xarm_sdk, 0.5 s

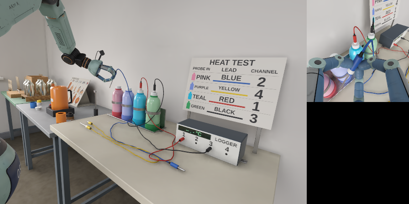R 523 340 291, 80 -44 -40, -60 -62 -51, 6, tips 0 -18 132, 8 5 133, -2 4 133. Base. Camera 97 -516 345, 63 75 -20, 77 -64 6
arm.set_servo_cartesian([523.3, 339.7, 290.5, -128.5, -49.5, -87.9])
arm.set_gripper_position(36)
arm.move_thumb(0.0, -18.5, 132.2)
arm.move_index(8.2, 4.8, 132.6)
arm.move_middle(-2.3, 4.5, 133.1)
base.move(0.0, 0.0, 0.0)

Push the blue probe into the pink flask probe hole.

arm.set_servo_cartesian([558.0, 421.6, 323.3, -119.9, -70.3, -67.8])
arm.set_gripper_position(27)
arm.move_thumb(0.0, -4.6, 123.9)
arm.move_index(-8.4, -4.9, 116.8)
arm.move_middle(14.4, -8.5, 115.8)
base.move(-0.1, 0.0, 0.0)
